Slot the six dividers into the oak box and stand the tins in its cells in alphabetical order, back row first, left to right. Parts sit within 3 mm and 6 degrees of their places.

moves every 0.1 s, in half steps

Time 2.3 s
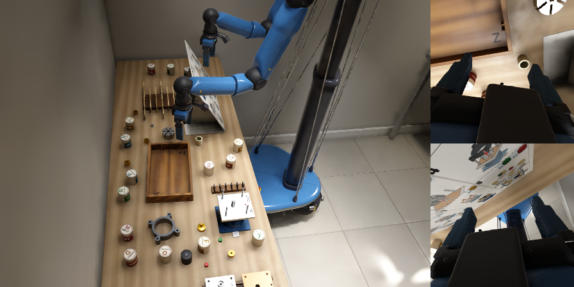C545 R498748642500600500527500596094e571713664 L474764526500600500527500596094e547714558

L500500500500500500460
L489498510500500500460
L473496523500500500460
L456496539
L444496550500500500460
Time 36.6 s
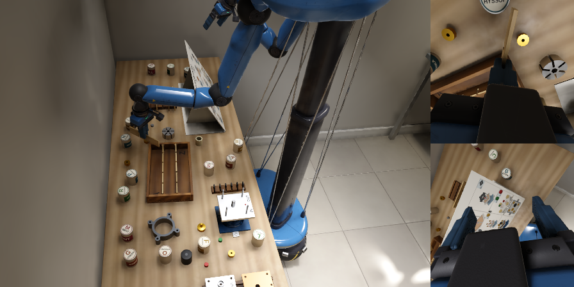C545 R500709658454587520564517575094e579715624 L432774525500600500549500587004e510717532

L551502409500468500500
L541502403499468497500
L531502399498468499500
L531504399498468499500
L537504400498470499500
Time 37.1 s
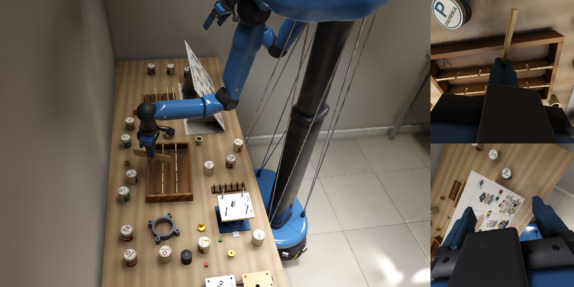C545 R500709658454587520564517575094e579715624 L443775497500600500520500598004e517718528

L545502403498470499500
L554500408500470500500
L558500413500470500500
L558502423498472499500
L553502453498482499500
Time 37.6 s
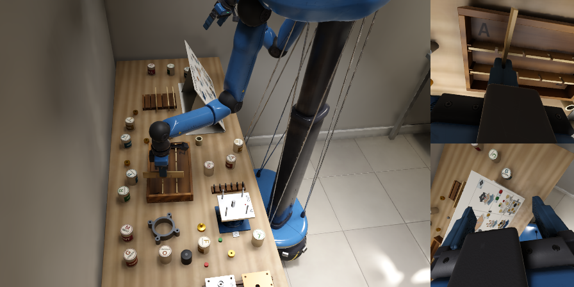C545 R500709658454587520564517575094e579715624 L458776474500600501492499600004e520719524

L544500483498492499500
L525500497
L507500500
hold
hold
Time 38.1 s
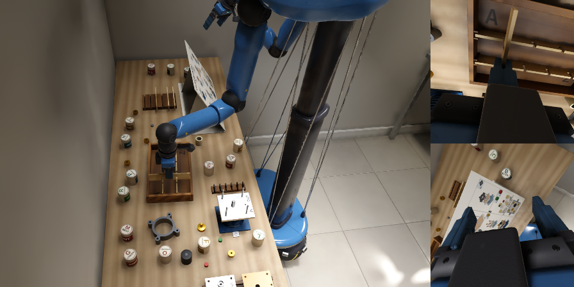C545 R500709658454587520564517575094e579715624 L463776473500600500490500600004e523719525

hold
hold
L500506500500500504500
L500512500499498509500
L500514500498498511500
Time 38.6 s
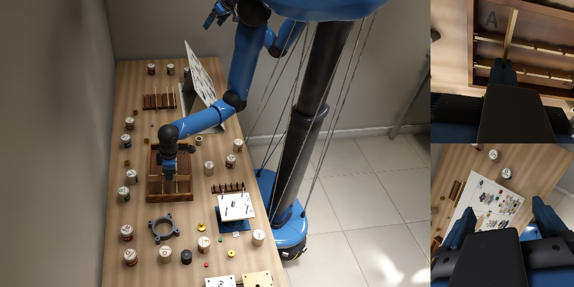C545 R500709658454587520564517575094e579715624 L463778473496600500489500599004e524719526

L500512500499500509500
L500510500
L500510500
L504510500
L506510502
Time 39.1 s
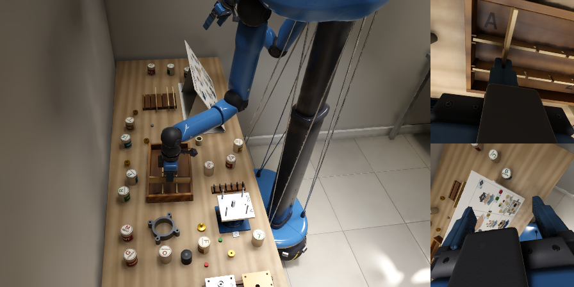C545 R500709658454587520564517575094e579715624 L463781473493600499490500599004e526720527

L504510500
L503510499499500497500
L498512499500500493500
L497514501502500489500
L497516501501500491500
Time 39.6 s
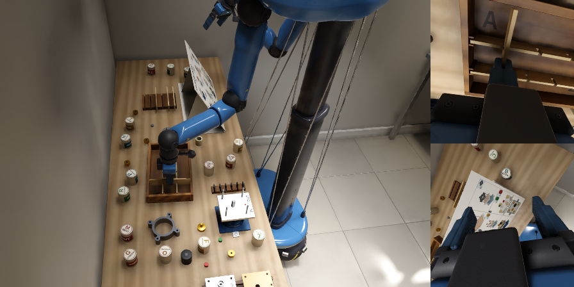C545 R500709658454587520564517575094e579715624 L463784473499600500490500599004e524719526

L498520499500500496500
L500524500
L500524500
L500514500
hold
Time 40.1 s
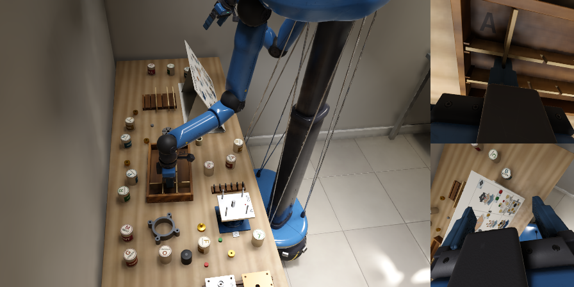C545 R500709658454587520564517575094e579715624 L463789473500600500490500599004e523719525

hold
L500502500500500500518
hold
hold
hold
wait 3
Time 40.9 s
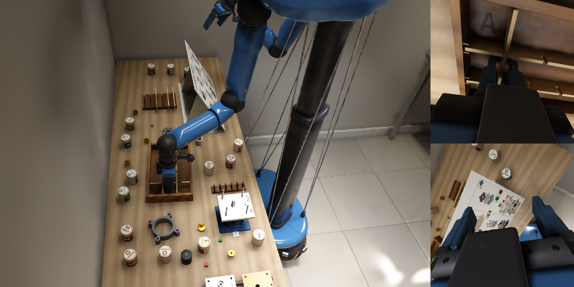C545 R500709658454587520564517575094e579715624 L463790473500600500490500599022e523719525

hold
L500494500
L500474500
L503450499
L512428503
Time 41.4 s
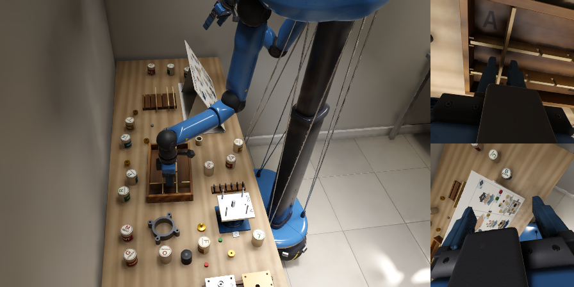C545 R500709658454587520564517575094e579715624 L463782473500600500490500599022e523719525

L523420512500498500500
L528436546501488498500
L523460579501478498500
L509480598500470500500
L493492604500468500500
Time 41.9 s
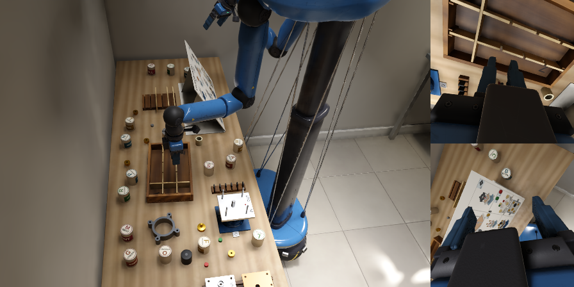C545 R500709658454587520564517575094e579715624 L468769491500600499472501596022e533720534

L483500605503468499500
L478504605503466499500
L477504604502466501500
L478504605502466501500
L478502605502466501500
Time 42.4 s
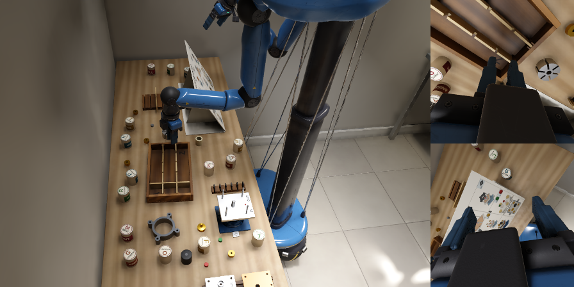C545 R500709658454587520564517575094e579715624 L462770520500600499443501582022e540720535

L478502605503466499500
L482500607503466499500
L487492606502468501500
L498480603502468501500
L509470601503470499500
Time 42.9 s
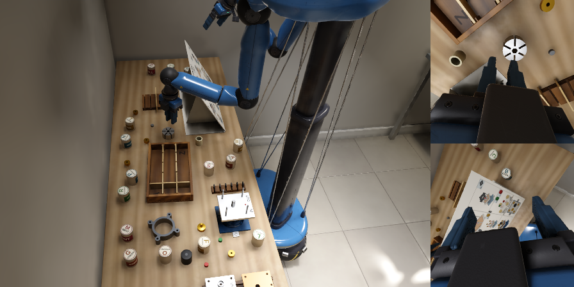C545 R500709658454587520564517575094e579715624 L459766549500600499420500560022e537720533

L512466600503470499500
L509468601502470501500
L499480602500468500500
L487492606501466498500
L480498606503466499500
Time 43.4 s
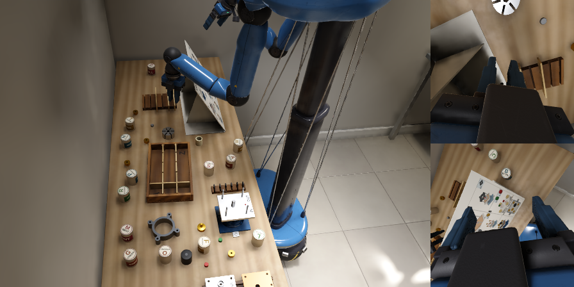C545 R500709658454587520564517575094e579715624 L459761577500600499406500534022e528720537

L476502605503468499500
L472502603503468499500
L466502602502466501500
L454504594500468500500
L445510586500470500500
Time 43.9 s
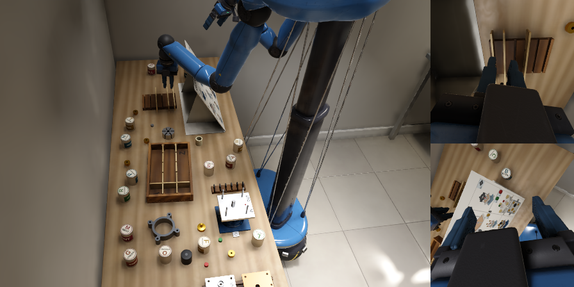C545 R500709658454587520564517575094e579715624 L449762604500600499400500503022e511716552

L442522577502474501500
L442536565502476501500
L446550548502480501500
L451560533502486501500
L461556516
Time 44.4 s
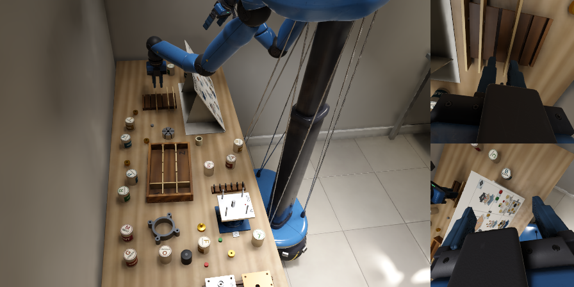C545 R500709658454587520564517575094e579715624 L434775618501600499401501485022e495705566

L473542504502498501500
L487524499
hold
hold
hold
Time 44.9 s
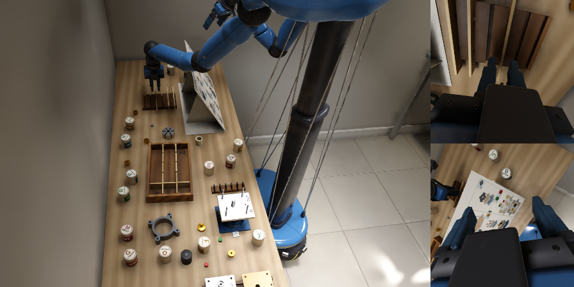C545 R500709658454587520564517575094e579715624 L432779618500600500401500485022e491702568

L501508487
L503520473
L506534473
L503542481
L502538489
